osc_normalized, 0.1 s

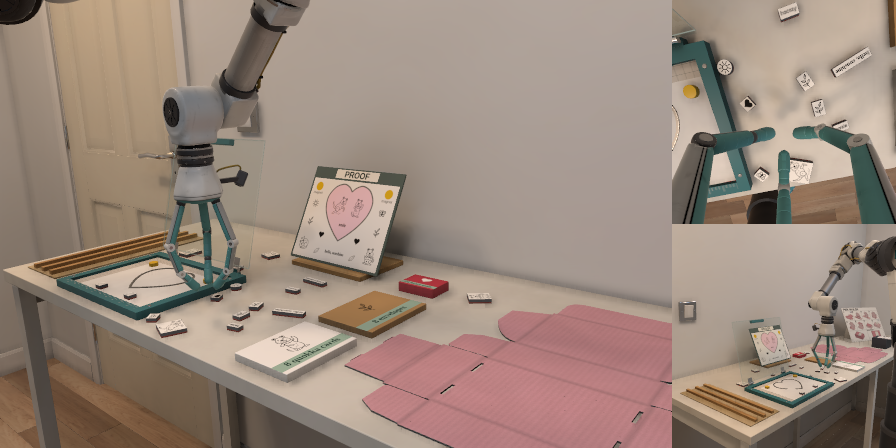R 158 -412 60, 0 0 -100, -100 1 0, 26, tips 0 -19 199, 17 10 199, -17 10 199. Base. Camera -866 -535 394, 97 -10 -23, -11 -99 -4

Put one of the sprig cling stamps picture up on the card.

[-0.042, -0.061, -0.028, 0.000, 0.000, 0.086, 0.70, 0.000, 0.000, 0.000, 0.000, 0.000, 0.000, 0.000, 0.000, 0.000, 0.000, 0.000, 0.000]
